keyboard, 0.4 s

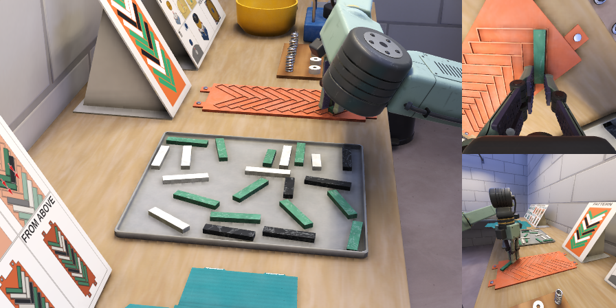R 205 554 1292, -9 99 8, 60 12 -79, 14. Base. Camera 586, 0 46 89, 100 -1 0

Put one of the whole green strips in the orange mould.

> a2 f4 s1 k4 l5 x14
